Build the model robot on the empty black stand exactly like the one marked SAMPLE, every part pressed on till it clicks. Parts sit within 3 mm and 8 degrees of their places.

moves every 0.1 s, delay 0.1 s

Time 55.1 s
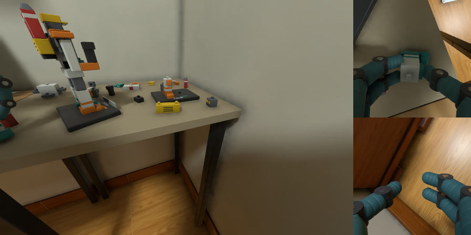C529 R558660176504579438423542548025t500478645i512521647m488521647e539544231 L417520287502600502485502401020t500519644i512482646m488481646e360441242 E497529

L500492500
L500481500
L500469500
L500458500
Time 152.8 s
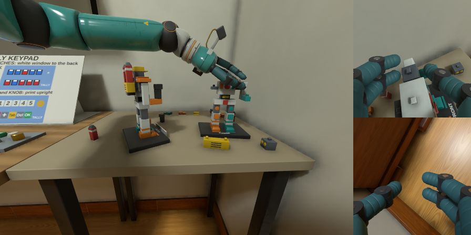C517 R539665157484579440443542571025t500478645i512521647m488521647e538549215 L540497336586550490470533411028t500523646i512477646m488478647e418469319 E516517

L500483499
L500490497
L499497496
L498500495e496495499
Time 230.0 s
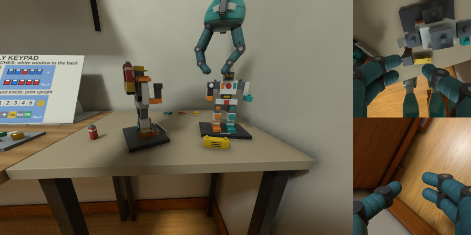C517 R539665157484579440443542571025t500478645i512521647m488521647e538549216 L520488331493600499591506460029t500522646i512476647m488475647e452431313 E516517

L500490500i500502500
hold
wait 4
L498500500 B500500499
L496500500500499500500 B501500497
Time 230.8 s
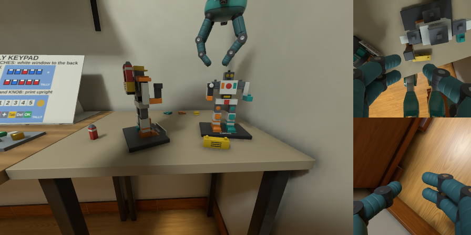C517 R539665157484579440443542571025t500478645i512521647m488521647e538549216 L520486331493600499591506460027t500522646i512478647m488478647e452430313 E516517

L494500501 B501500494
L492501501499498500500 B501500492
L490500500 B502500490
L488499500500498500500 B502500488
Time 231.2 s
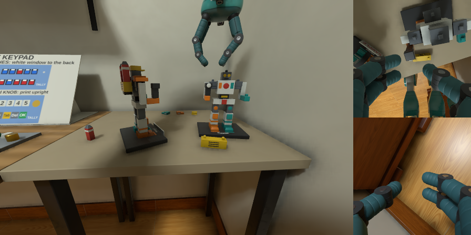C517 R539665157484579440443542571025t500478645i512521647m488521647e538549216 L517486332493600498592506462027t500522646i512478647m488478647e449430314 E516517

L486500501500497500500 B503500485
L484500501500496500500 B503500483
L482501500500496500500 B503500482
L481500500500496500500 B503499481
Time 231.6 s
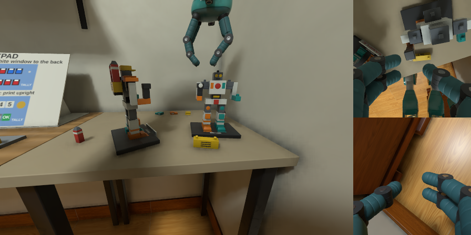C517 R539665157484579440443542571025t500478645i512521647m488521647e538549216 L511486332493600498594506466027t500522646i512478647m488478647e442429314 E516517

L480500499500496500500 B504499480
L480500499500496501500e479496497 B504500479
L478500499500495501500e480496497 B504500477
L477499498500495500500e478498497 B504500477
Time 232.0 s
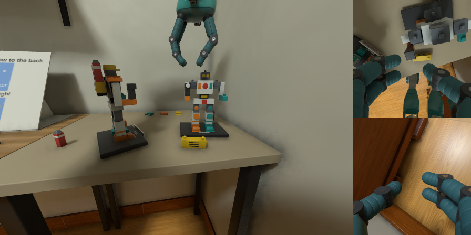C517 R539665157484579440443542571025t500478645i512521647m488521647e538549215 L501486331493600498596506472027t500522646i512478647m488478647e433428314 E516517

L478500498500495500500e479499497 B504499477
L478500498500495500500e479499496 B504499477
L478500497499496500500e478499495 B504500477
L478500496499496500500 B504500478
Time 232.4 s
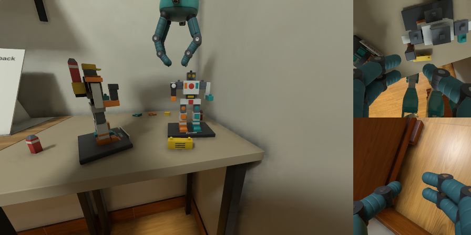C517 R539665157484579440443542570025t500478645i512521647m488521647e538549216 L491486330494600498598506480027t500522646i512478647m488478647e423428312 E516517

L479500496500496500500 B504500478
L481500496500496500500 B504499479
L482500497500496500500 B504499480
L483500497500496501500 B503500482
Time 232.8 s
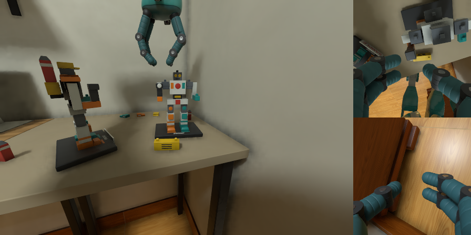C517 R539665157484579440443542571025t500478645i512521647m488521647e538549216 L483486328494600497599505486027t500522646i512478647m488478647e414428309 E516517

L484500496500497501500 B503500484
L486500496500497500500 B502500486
L489500497500497500500 B502500488
L491500497 B502500489
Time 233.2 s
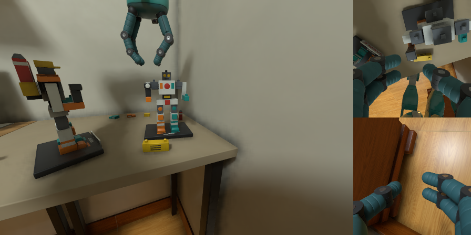C517 R539665157484579440443542571025t500478645i512521647m488521647e538549216 L476486327494600497599506491027t500522646i512478647m488478647e408428307 E516517

L493500498500499500500 B502500491
L495500499499499500500 B501500494
L497500499499499500500 B500500497
hold
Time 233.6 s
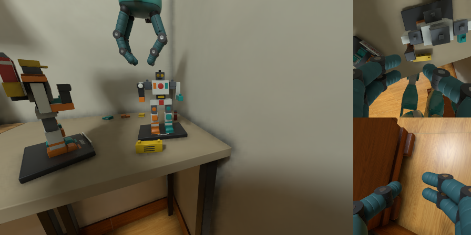C517 R539665157484579440443542570025t500478645i512521647m488521647e538549216 L473486326494600496600506493027t500522646i512478647m488478647e405429306 E516517

hold
hold
L500499500t500501500
L500493500t500505500i500496500m500495500
L498487502500499500500
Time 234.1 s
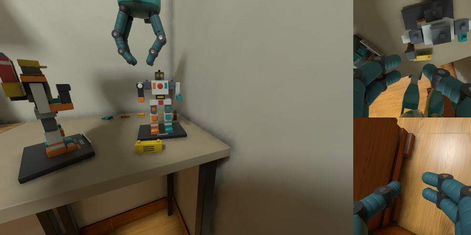C517 R539665157484579440443542571025t500478645i512521647m488521647e538549216 L473485326494600496600506493027t500523646i512478647m488478647e405429306 E516517

L489490509500495500500i500496500m500496500
L479498518501489500500
L470512525502480500500
L465524529502473500500
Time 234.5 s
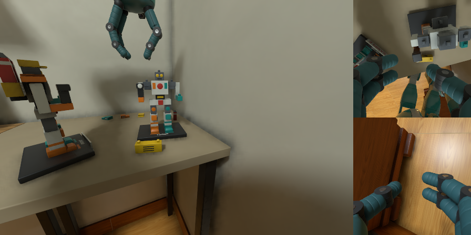C517 R539665157484579440443542571025t500478645i512521647m488521647e538549216 L467483331494600496600506506036t500527646i512474647m488474647e400430304 E516517

L463529531502470500500
L463530531503469499500e482511493
L463530530503469499500e484510493
L463529530502470499500e488511496
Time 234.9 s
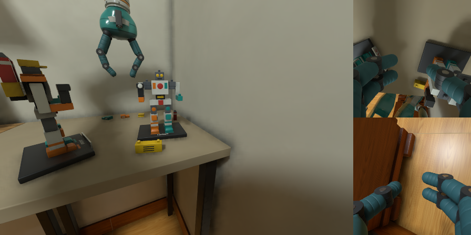C517 R539665157484579440443542571025t500478645i512521647m488521647e538549216 L451496345497600497587504550036t500527646i512474647m488474647e392436301 E516517

L464530531502470500500
L464529531502470500500
L465529529502471499500
L466527527502472499500
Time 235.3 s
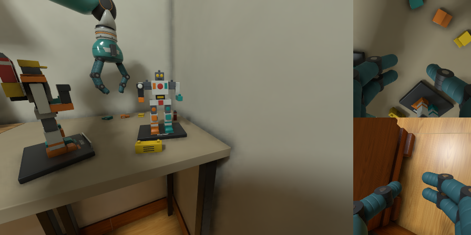C517 R539665157484579440443542571025t500478645i512521647m488521647e538549216 L435509358499600498555502583036t500527646i512474647m488474647e389442301 E516517

L471523524501478499500
L477519520501485499500
L484514514501492500500
L489509510
